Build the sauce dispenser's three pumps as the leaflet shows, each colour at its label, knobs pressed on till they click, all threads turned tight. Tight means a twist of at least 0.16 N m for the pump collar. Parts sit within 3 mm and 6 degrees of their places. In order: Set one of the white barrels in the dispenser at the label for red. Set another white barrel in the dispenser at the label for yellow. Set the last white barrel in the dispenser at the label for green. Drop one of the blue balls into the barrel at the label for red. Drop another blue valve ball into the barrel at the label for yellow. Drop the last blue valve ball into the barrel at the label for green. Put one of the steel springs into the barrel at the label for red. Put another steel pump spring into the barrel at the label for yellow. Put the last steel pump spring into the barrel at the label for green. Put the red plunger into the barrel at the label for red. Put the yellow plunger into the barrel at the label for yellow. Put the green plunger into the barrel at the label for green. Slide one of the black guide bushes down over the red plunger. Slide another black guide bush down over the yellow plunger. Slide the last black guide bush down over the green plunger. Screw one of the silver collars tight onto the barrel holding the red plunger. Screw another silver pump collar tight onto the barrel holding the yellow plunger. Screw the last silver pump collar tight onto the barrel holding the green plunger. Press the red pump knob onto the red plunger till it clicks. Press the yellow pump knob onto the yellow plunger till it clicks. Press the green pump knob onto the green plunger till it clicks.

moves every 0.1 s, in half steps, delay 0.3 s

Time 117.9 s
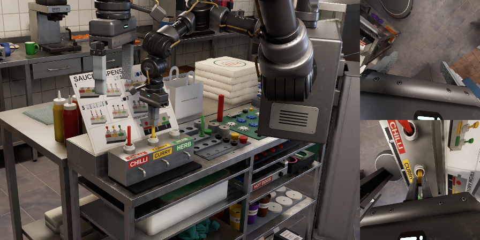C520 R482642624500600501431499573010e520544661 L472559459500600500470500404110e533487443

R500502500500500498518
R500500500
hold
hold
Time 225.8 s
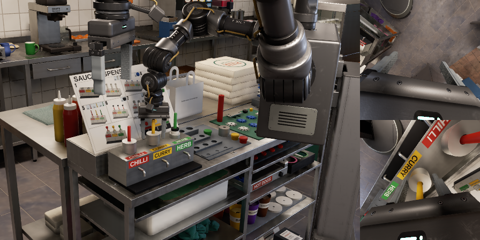C520 R481654624500600500401500485057e518548659 L471559459500600500470500404110e533487444

R500500500500548500495
R500500500500580500500
R500500500500604500500
R500500500500618500500
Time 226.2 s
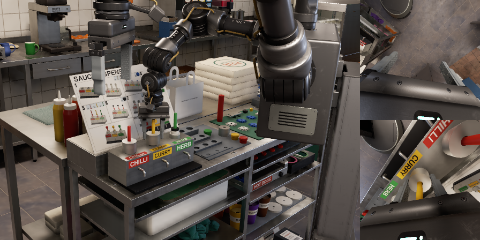C520 R481654624500600500401500487051e518549659 L471559459500600500470500404110e533487444

R500500500498622500500
R500500500500622500500
R500500500500624500500
R500500500500624500500
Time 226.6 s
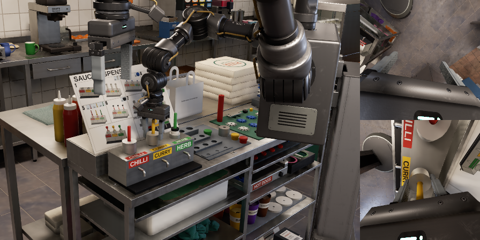C520 R481654624500600500413500549051e518553661 L471559459500600500470500404110e533487444

R498500500500622502500
R498500500500622502500e501510504
R500500502500624500500e500500502
R500500502500622500500e500498498
